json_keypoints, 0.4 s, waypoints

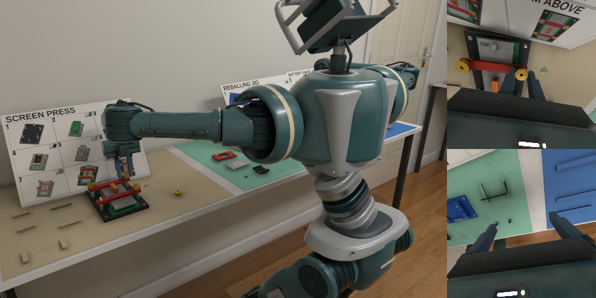R 417 -418 139, -1 1 -100, 0 -100 -1, 110. L 530 400 63, 0 0 -100, -9 -100 0, 26. Base. Camera -516 714 564, 77 -52 -37, -57 -82 -2
{"right": {"points": [418.3, -418.7, 259.4, 417.2, -353.0, 139.8, 417.3, -483.0, 139.0]}, "left": {"points": [530.7, 400.8, 183.5, 528.1, 377.5, 63.6, 532.3, 423.3, 63.4]}, "base": [0.0, 0.0, 0.000]}

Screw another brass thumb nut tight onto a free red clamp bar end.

{"right": {"points": [418.1, -418.8, 259.4, 417.0, -353.0, 139.8, 417.1, -483.0, 139.0]}, "left": {"points": [530.6, 400.8, 184.4, 529.2, 370.7, 64.5, 531.1, 430.1, 64.3]}, "base": [0.0, -0.2, 0.000]}
